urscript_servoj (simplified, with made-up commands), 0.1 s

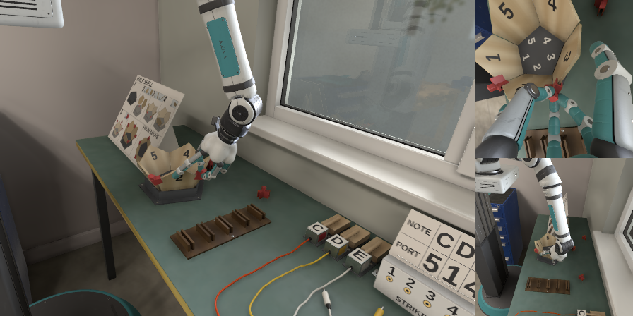R joints 34 79 81 25 47 16, 461 -175 100, -15 48 -86, 27 -82 -50, 6, tips 0 -11 146, 89 -29 145, 6 10 145, -6 9 145, -89 -29 145. Torso joints 986. Base. Camera 50 -833 486, 58 71 -40, 79 -60 7
servoj([0.5910, 1.3729, 1.4180, 0.4407, 0.8282, 0.2799])
rq_move(245)
set_thumb([0.000, -0.011, 0.146])
set_index([0.089, -0.029, 0.145])
set_middle([0.006, 0.010, 0.145])
set_ring([-0.006, 0.009, 0.145])
set_little([-0.089, -0.029, 0.145])
set_torso([0.986])
set_base([0.000, 0.000, 0.0000])

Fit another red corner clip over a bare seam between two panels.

servoj([0.5837, 1.3897, 1.4166, 0.4505, 0.8165, 0.2770])
rq_move(236)
set_thumb([0.000, 0.015, 0.126])
set_middle([-0.007, -0.009, 0.129])
set_ring([0.008, -0.012, 0.128])
set_torso([0.985])
set_base([0.000, 0.000, 0.0005])
